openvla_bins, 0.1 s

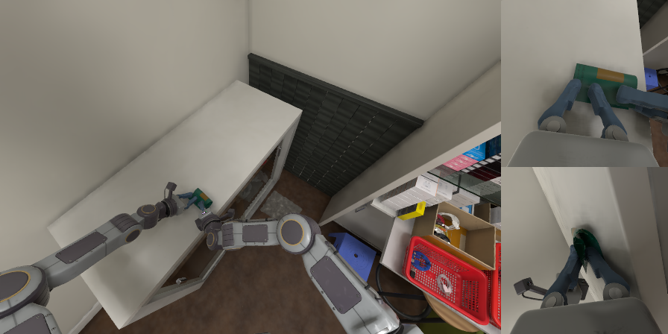R -195 156 674, -52 -44 73, 24 75 62, 3. L -245 126 692, 50 -19 84, 76 56 -32, 12. Base. Head -6 60. Camera 1601, 0 -50 -87

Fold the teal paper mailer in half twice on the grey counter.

130 128 126 128 128 128 42 128 128 128 128 128 128 42 128 128 128 128 128
